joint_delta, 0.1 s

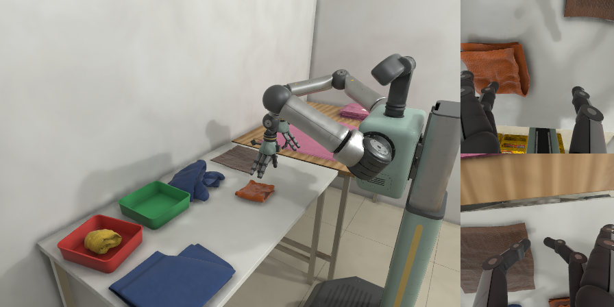R joints 116 30 -125 81 -73 26 -41, 611 -254 82, -2 0 -100, -100 3 2, 21, tips 0 -20 145, 23 101 131, 0 19 147, -23 101 131. L joints 119 11 -119 97 -66 25 -100, 525 45 86, 0 4 -100, -6 -100 -4, 126, tips 0 71 147, 23 -99 132, 0 -73 147, -23 -97 133. Torso joints 618. Base. Camera -90 1233 764, 52 -75 -41, -82 -57 0

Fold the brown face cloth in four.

R500500500500500500500501t500499500i500503498m500500500r500503497 L500500500500500500500501t500506498i500497497m500498499r500495496 B500500500
